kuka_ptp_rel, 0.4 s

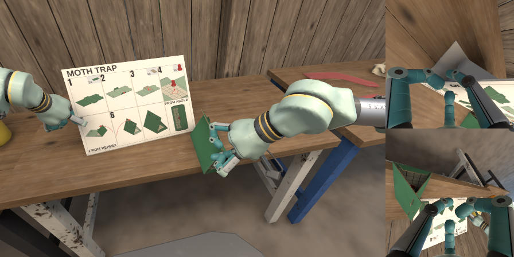R joints 94 63 -84 140 -117 70 152, 409 -147 149, 35 50 -79, -10 86 50, 9, tips 0 0 147, 16 10 108, -16 10 108. L joints 82 40 -72 78 -135 83 9, 704 267 110, 53 -13 -84, 84 -2 54, 9, tips 0 -1 147, 16 -9 109, -16 -10 109. Torso joints 248. Base. Camera 108 -19 513, 75 -17 -64, -22 -97 0

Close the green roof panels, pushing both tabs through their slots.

R: GRIP(9.9)
L: PTP_REL {A1 0.84, A2 -5.64, A3 -1.38, A4 -0.62, A5 -2.98, A6 1.23, A7 4.81}
L: GRIP(9.4)
